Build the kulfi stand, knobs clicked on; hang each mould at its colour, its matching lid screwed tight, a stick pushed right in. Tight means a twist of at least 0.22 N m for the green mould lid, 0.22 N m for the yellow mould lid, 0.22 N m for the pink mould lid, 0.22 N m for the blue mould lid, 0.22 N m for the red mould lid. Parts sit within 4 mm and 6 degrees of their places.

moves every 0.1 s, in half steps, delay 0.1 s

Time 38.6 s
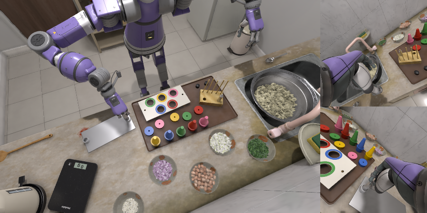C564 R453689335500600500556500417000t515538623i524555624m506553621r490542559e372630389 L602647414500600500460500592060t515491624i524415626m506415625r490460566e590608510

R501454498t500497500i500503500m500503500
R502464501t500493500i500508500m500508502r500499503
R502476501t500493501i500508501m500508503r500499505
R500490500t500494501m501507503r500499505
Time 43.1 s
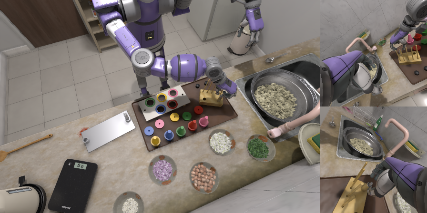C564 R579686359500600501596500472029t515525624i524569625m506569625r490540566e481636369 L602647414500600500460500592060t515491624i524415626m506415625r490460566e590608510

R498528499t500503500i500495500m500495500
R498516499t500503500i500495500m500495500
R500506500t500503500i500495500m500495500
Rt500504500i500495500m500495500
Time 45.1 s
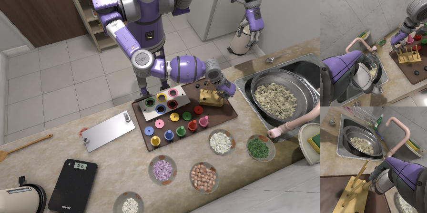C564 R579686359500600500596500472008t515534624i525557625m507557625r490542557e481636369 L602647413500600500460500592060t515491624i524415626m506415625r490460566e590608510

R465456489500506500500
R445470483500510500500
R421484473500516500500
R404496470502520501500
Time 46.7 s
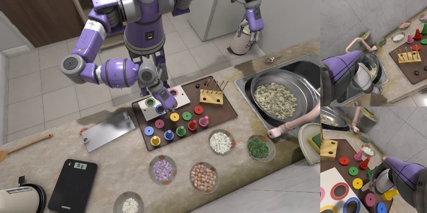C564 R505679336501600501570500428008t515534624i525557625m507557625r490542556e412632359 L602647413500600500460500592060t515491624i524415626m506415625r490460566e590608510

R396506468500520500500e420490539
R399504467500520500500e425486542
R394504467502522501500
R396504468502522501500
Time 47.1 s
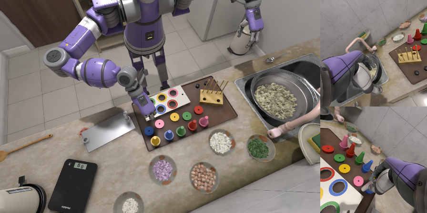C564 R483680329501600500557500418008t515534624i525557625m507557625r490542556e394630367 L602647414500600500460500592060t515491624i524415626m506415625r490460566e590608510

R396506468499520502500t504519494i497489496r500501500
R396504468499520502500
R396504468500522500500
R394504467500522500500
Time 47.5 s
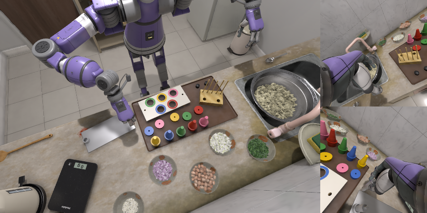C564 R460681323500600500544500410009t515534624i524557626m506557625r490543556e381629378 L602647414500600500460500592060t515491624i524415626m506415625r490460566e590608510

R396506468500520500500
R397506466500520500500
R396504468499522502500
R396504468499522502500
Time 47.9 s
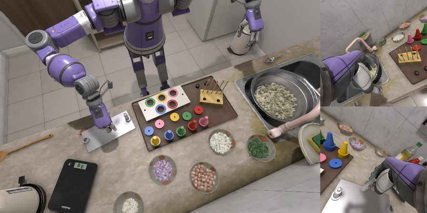C564 R437682315501600500529500404009t515534624i524558626m506557625r490543556e373627388 L602647414500600500460500592060t515491624i524415626m506415625r490460566e590608510

R394504467500522500500
R398506469500520500500
R409504473500518500500
R423502477500516500500
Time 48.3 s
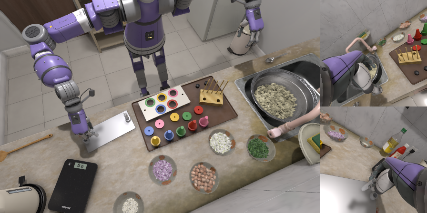C564 R414683309501600500514500401009t515534624i524558626m506557625r490543556e369625395 L602647414500600500460500592060t515491624i524415626m506415625r490460566e590608510

R445502483499512502500
R468502488499508502500
R482500495
hold
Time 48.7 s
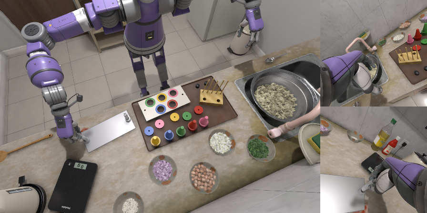C564 R402684305501600500504500400009t515534624i524558626m506557625r490543556e368625396 L602647414500600500460500592060t515491624i524415626m506415625r490460566e590608510

hold
hold
R503502499
R504506500
R504510500
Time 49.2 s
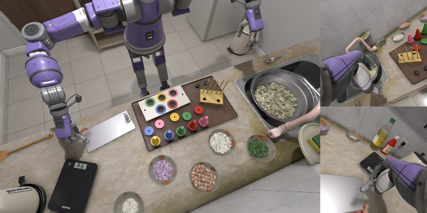C564 R401684305501600500504500400009t515534624i524558626m506557625r490543556e368625396 L602647414500600500460500592060t515491624i524415626m506415625r490460566e590608510

R502512501
R502512501
R500512500t502519493
R500512500
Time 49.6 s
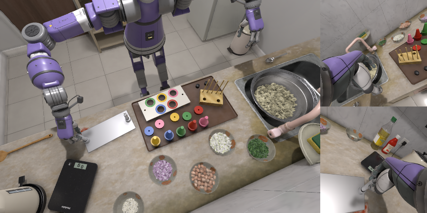C564 R402686305501600500504500400009t515534624i524558626m506557625r490543556e368625396 L602647413500600500460500592060t515491624i524415626m506415625r490460566e590608510

R500512500
R500512500
R500514500
R500516500
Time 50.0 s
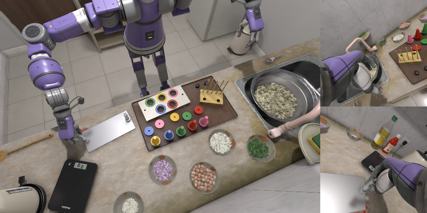C564 R402688305501600500504500400008t515534624i524557626m506557625r490543556e368625396 L602647414500600500460500592060t515491624i524415626m506415625r490460566e590608510

R499518502
R500500500500500500500
hold
hold
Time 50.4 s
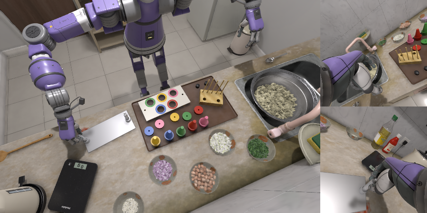C564 R402689305501600500504500400009t515534624i524558626m506557625r490543556e368626396 L602647414500600500460500592060t515491624i524415626m506415625r490460566e590608510

hold
hold
hold
R499498502502500501500t502515495i498490496m499493497
Rt501506499i499496499m500497499
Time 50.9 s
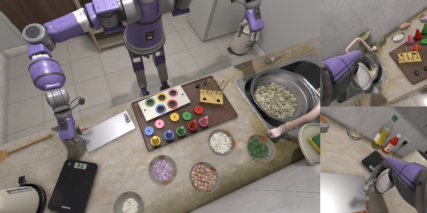C564 R402689305501600500504500400009t515534624i524558626m506557625r490543556e368626396 L602647413500600500460500592060t515491624i524415626m506415625r490460566e590608510

Rt500499500i500501500m500501500
Rt500499500
R502498501t500499500i500502500m500502500
R500496500t500498500i500502500m500502500
R499488502t500495500i500506500m500506500r500499501
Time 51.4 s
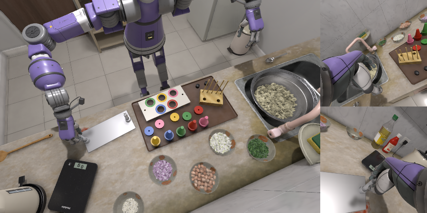C564 R402689305500600500504500400013t515531624i524560626m506559626r490543556e368626396 L602647414500600500460500592060t515491624i524415626m506415625r490460566e590608510

R498478503501500503500t500504500i499496500m500497500r500497510
R500472504t500506500
R501472505i500494499
R500484504t501502499i500496498m500499499
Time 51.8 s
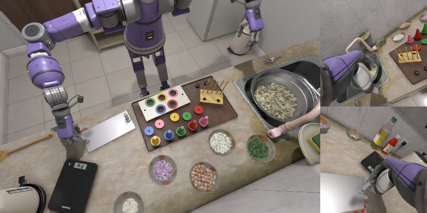C564 R402684305499600500504500400011t515533625i524560627m506559626r490540564e368625396 L602647414500600500460500592060t515491624i524415626m506415625r490460566e590608510

Rt501506498i500496498m500496498r500500499
Ri499495499r500500497
hold
Rt500501500r500500497
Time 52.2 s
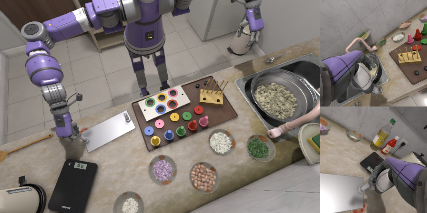C564 R402682306499600501504501400001t516538623i524555625m506555624r490540564e368624397 L602647413500600500460500592060t515491624i524415626m506415625r490460566e590608510

R500504500i500498499m500501500r500500497
R500512500r500501498
R499520502i500499500
R499526502i499499500
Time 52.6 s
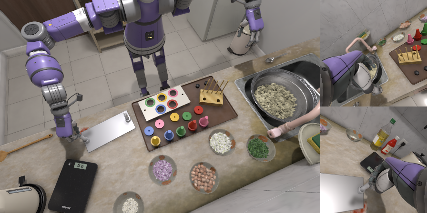C564 R402683306499600500504500400001t515538623i524554625m506555624r490541561e368625397 L602647414500600500460500592060t515491624i524415626m506415625r490460566e590608510

R499528502m500500501
R499534502m500502503
R497534501t500503500
R498534503t500504499i500499500
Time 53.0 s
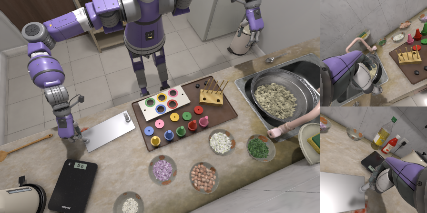C564 R402687306499600500504500400000t515537624i523553625m506552622r490541561e368625396 L602647414500600500460500592060t515491624i524415626m506415625r490460566e590608510

R497534505i500498500r500500499
R496536507t500503499m500502502
R496542507
R496542507
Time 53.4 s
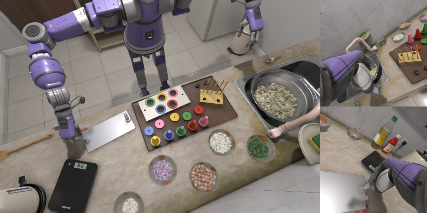C564 R402689306499600498504498400000t515537624i523552625m506552622r490541560e368625396 L602647414500600500460500592060t515491624i524415626m506415625r490460566e590608510

R495542509
hold
Rr500501499
R496540507m500502502
R496534507t500501500m500500501r500499500
R497526505t500499500i500501500m500501500r500499501
R498510503t500498500i500501500
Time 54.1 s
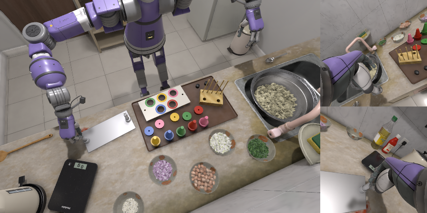C564 R402689306500600498504498400000t515537624i523552625m506552621r490542559e368626396 L602647414500600500460500592060t515491624i524415626m506415625r490460566e590608510

R499490502t500497500i500502500m500502500
R499470502t500496500i500503500m500503500
R500456500t500494500i500508500m500507501r500500501
R500462500t500493501i500512501m500510503r500499503
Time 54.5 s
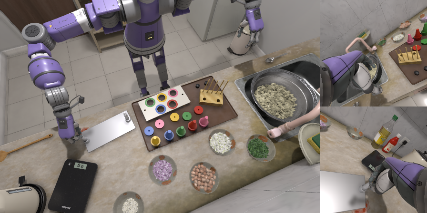C564 R402686306499600501504501400004t515535623i523554625m506554621r490541560e368625397 L602647413500600500460500592060t515491624i524415626m506415625r490460566e590608510

R501478498m501509503r500499504
R501490498i500505500r500500504
Rm500503501r500500503
Rm500502501
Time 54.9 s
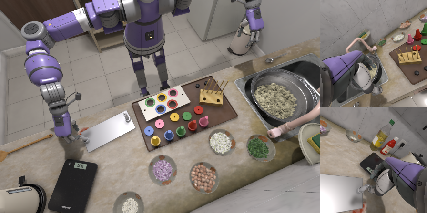C564 R402680306499600500504501400022t515528624i523566626m506564624r490540564e368624397 L602647414500600500460500592060t515491624i524415626m506415625r490460566e590608510

Rr500500501
R502502501t500498500i500503500m500503500
R509502505500498500500t500492500i500508500m500508500
R522504510500496500500t500487500i500513500m500513500
R542508519500496500500t500483500i500516500m500516500
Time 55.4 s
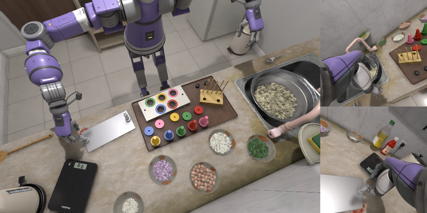C564 R403680306499600500504500400029t515525624i523569625m506569625r490540566e368624397 L602647413500600500460500592060t515491624i524415626m506415625r490460566e590608510

R562512529500494500500t500482500i500517500m500517500
R580514537500492500500t500482500i500517500m500517500
R592516541501490498500t500484500i500515500m500515500
R596516541501488498500
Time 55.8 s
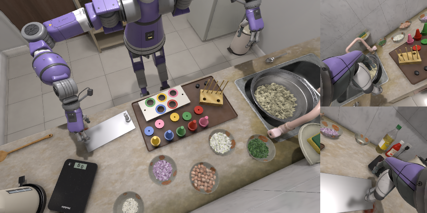C564 R415682312499600500509500400072t515504625i524590626m506590625r490540566e368625396 L602647414500600500460500592060t515491624i524415626m506415625r490460566e590608510

R596516541500488500500
R597516544500490500500
R595516543501490498500e526514462
R597516544501490498500
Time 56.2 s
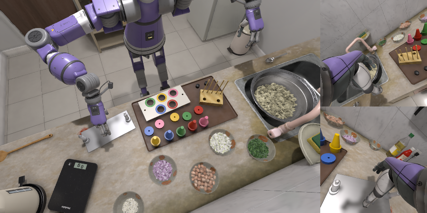C564 R436686321499600500517500401091t514493625i524600625m506599625r490540566e372629390 L602647414500600500460500592060t515491624i524415626m506415625r490460566e590608510

R597516544500490500500
R595518543502488501500
R595516543500488500500
R595516543500490500500e559528449
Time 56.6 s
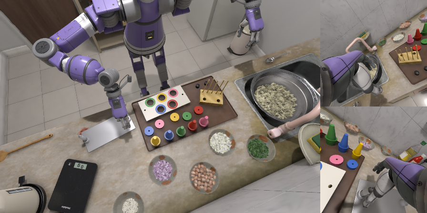C564 R457689331500600500525500403091t514493625i524600625m506599625r490540566e380634380 L602647414500600500460500592060t515491624i524415626m506415625r490460566e590608510

R597516544501490498500e567528448
R600516543501488498500e575532451
R595516543500490500500e578534457
R595516543500490500500e585532461
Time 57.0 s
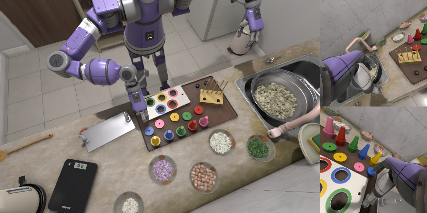C564 R478693340500600500533500405091t514493625i524600625m506600625r490540566e394640369 L602647413500600500460500592060t515491624i524415626m506415625r490460566e590608510

R592516541500490500500
R584514539500490500500
R572510535500492500500
R550508522500494500500
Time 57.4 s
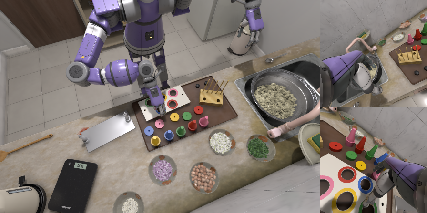C564 R498696349500600500539500408091t515493625i524600625m506600625r490540566e413647362 L602647413500600500460500592060t515491624i524415626m506415625r490460566e590608510

R531506513
R514504508501498498500
hold
hold
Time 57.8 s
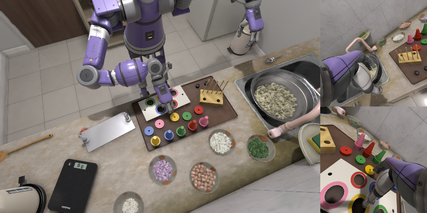C564 R506697353500600500542500409091t515493625i524600625m506600625r490540566e421650361 L602647414500600500460500592060t515491624i524415626m506415625r490460566e590608510

hold
R501506498
R501512498t500501500i500497500m500497500
R500522500t500503500i500495500m500495500e500502500
